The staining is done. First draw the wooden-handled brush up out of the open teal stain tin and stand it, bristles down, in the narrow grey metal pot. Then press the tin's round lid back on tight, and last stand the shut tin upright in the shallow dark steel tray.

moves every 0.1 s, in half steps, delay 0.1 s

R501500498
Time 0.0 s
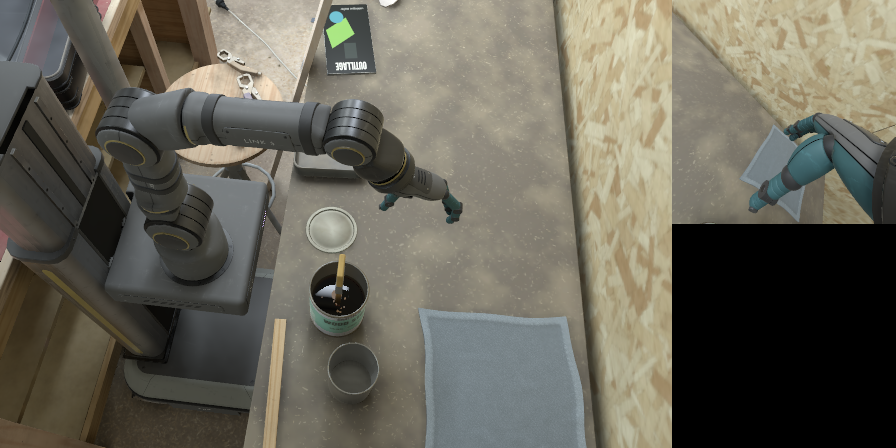C564 R536681343500600500599500489081t513490603i518589604m503590605e437656359

R496500498496500500500
R489502499488500501500
R478502499474500502500
R466506500461500504500
R456508502450500505500
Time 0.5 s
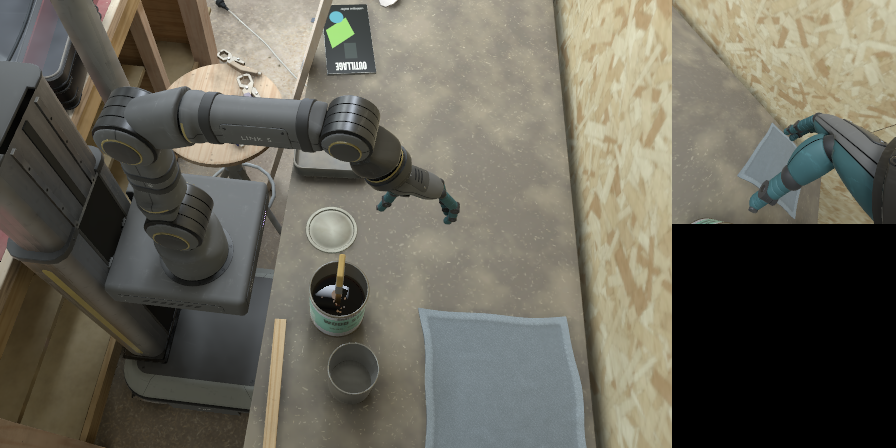C564 R535681343500600494599500489081t513490603i518589604m503590605e435656360

R447510501440500506500
R444510499435500506500
R441512500433500507500
R442512498433500507500
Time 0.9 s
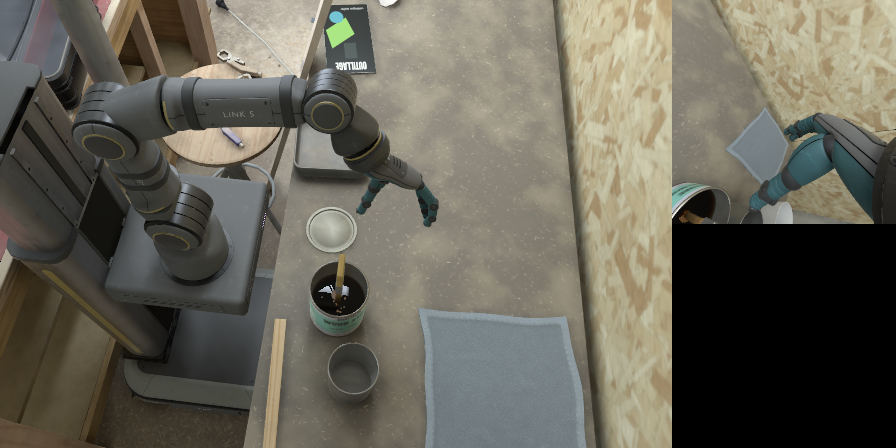C564 R527683342496593464599500489081t513490603i518589604m503590605e426657362

R442514498431500506500
R445514498435500506500
R447514497441500505500
R456512497450500505500
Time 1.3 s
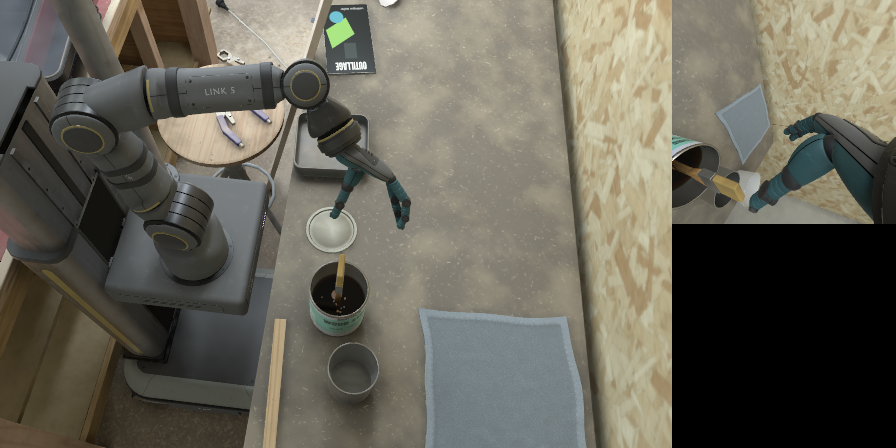C564 R517684341493573432599500490081t513490603i518589604m503590605e417660366

R468508496461500504500
R480506499476500503500
hold
hold
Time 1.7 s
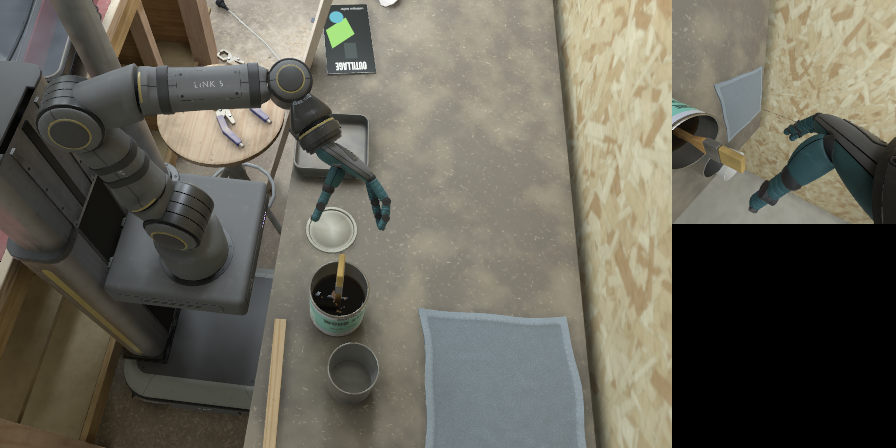C564 R510685341492554416599500490081t513490603i518589604m503590605e411662369

R501500498
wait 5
R504500497
hold
hold
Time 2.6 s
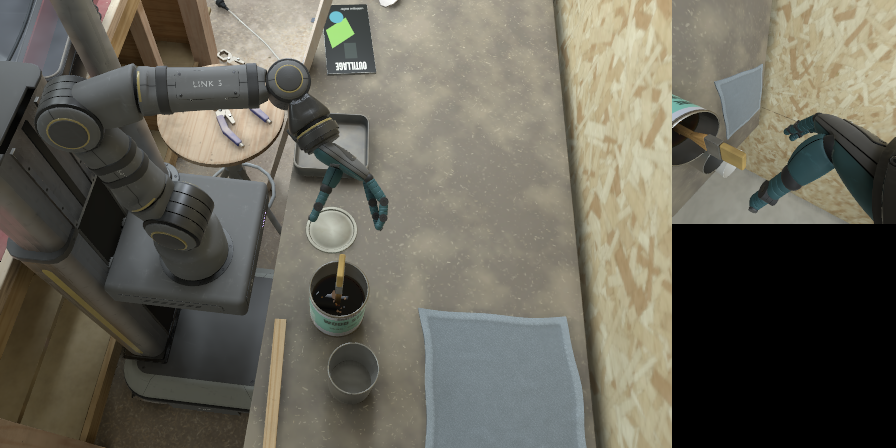C564 R510685341491552415599500490081t513490603i518589604m503590605e410662369

hold
hold
R501506498
R501518498e500518500
R501536498e500536500
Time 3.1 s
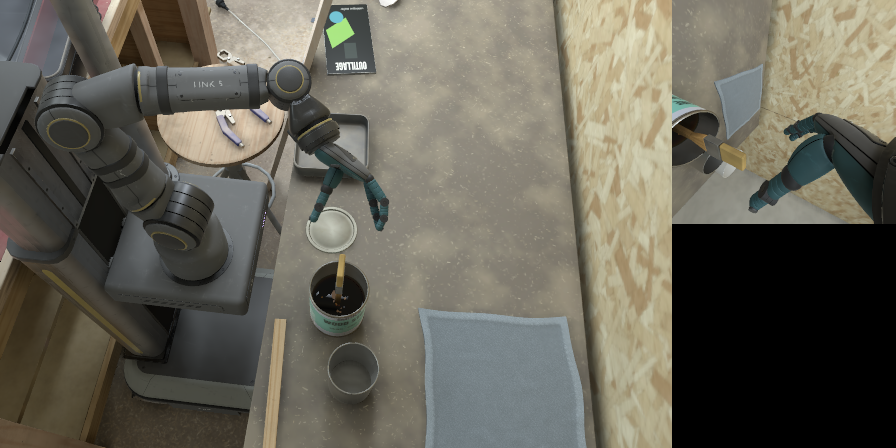C564 R510686340491553415599500490081t513490603i518589604m503590605e411662369

R501556498e500552500
R501564498e500556500
R501564498e500556500
R503558499e502554501
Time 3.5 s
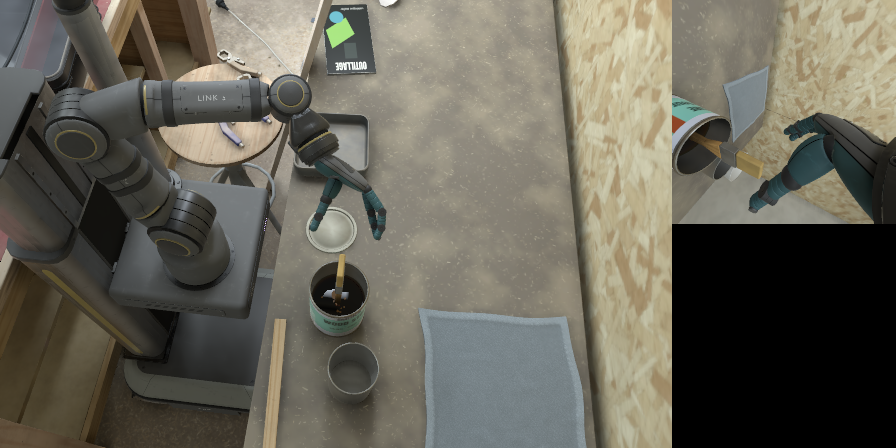C564 R510695340491552415599500490081t513490603i518589604m503590605e410669369

R503554499e502554501
R503548499e502554501
R501536498e500548500
Re500532500
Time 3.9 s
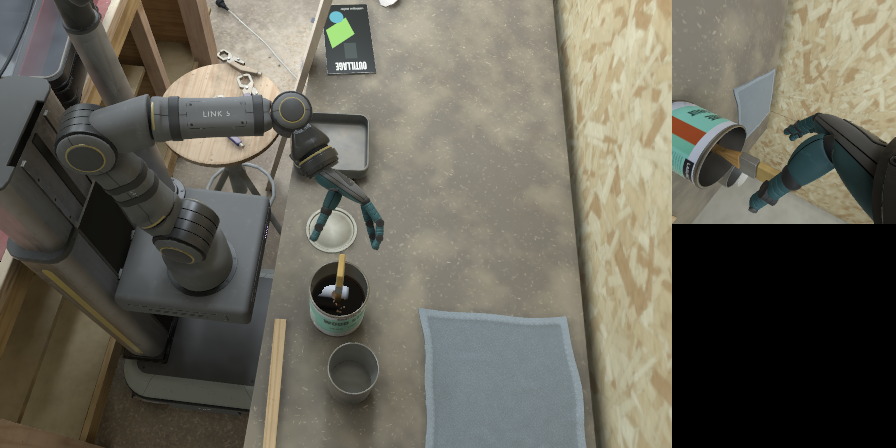C564 R510704340491552415599500490081t513490603i518589604m503590605e411678369

hold
hold
hold
R501510485t500502501i500498501m500498500
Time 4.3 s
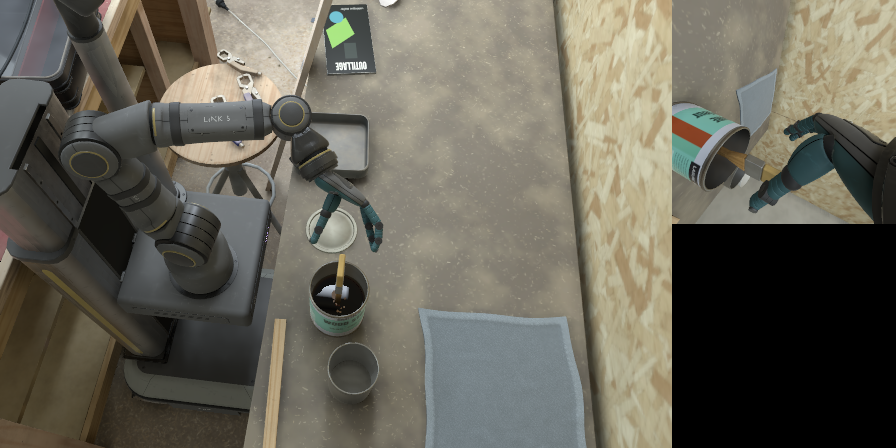C564 R510705340491553415599500490081t513490603i518589604m503590605e411682369

R500518470t500507501i500493501m500492500
R498526453t500511501i500489501m500488500
R496528448t500512500i500488500m500488500
R498528449t500512500i500489500m500488500
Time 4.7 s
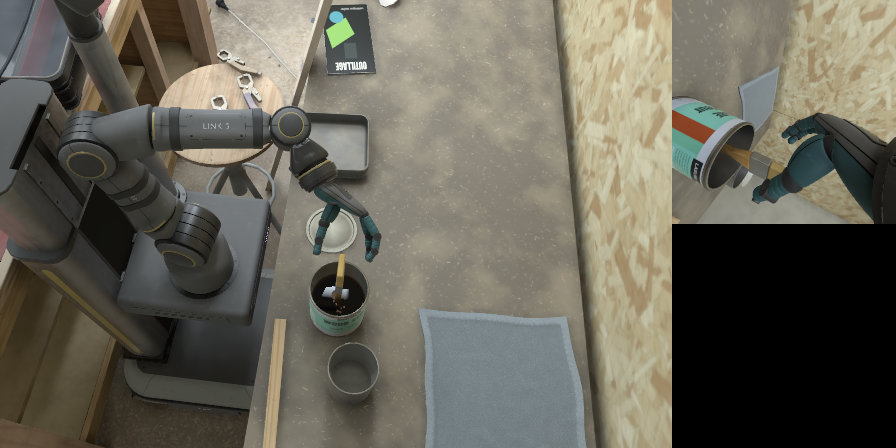C564 R510708336491552415599500490069t513498605i518579606m503580605e410682369

R498526453500498500500t500512500i500489500m500488500
R499520463t500514500i500488500m500488500
R498514474t500513500i500489500m500488500
R499508486t500511500i500488500m500488500
